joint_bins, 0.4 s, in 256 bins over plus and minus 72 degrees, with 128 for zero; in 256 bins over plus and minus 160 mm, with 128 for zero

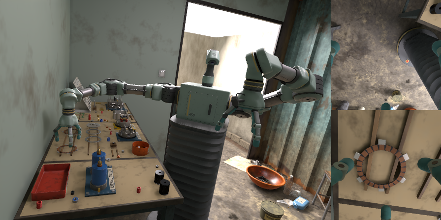R joints 86 77 -96 71 -116 98 30, 420 -626 61, -1 2 -100, -39 92 2, 106, tips 0 -61 147, 53 30 147, -53 30 147. L joints 123 37 -100 89 -108 125 -82, 496 215 343, 0 0 -100, 0 -100 0, 142, tips 0 82 147, 71 -41 147, -71 -41 147. Torso joints 390. Base. Camera 1207 175 550, -92 -32 -24, -36 93 13

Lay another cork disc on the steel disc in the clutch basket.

127 127 128 126 129 127 128 190 128 128 128 128 128 128 128 128 128 128 128 128 128 128 128 128 255 128 128 128 128 128 128 128 128 128 128 128 128 128
